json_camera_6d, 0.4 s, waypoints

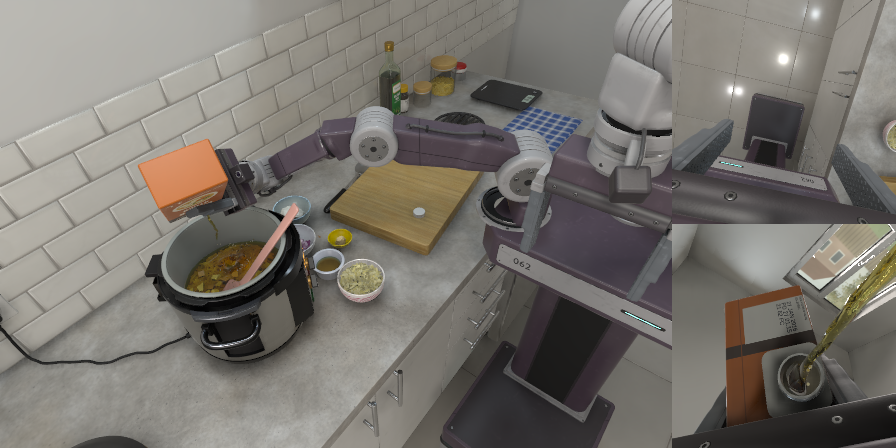R -233 -53 654, -31 20 -93, 43 90 5, 61. L 287 44 493, 11 73 68, -73 -40 55, 110. Camera 807, -10 -73 -68
{"right": {"position": [-0.233, -0.053, 0.654], "rotation": [-0.850, 0.378, 0.368, 0.425, 0.904, 0.054], "gripper": 0.061}, "left": {"position": [0.287, 0.044, 0.493], "rotation": [-0.674, 0.554, -0.490, -0.732, -0.405, 0.549], "gripper": 0.110}}

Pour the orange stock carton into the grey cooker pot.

{"right": {"position": [-0.233, -0.053, 0.654], "rotation": [-0.850, 0.377, 0.367, 0.425, 0.904, 0.054], "gripper": 0.051}, "left": {"position": [0.287, 0.044, 0.493], "rotation": [-0.674, 0.553, -0.491, -0.732, -0.406, 0.548], "gripper": 0.110}}
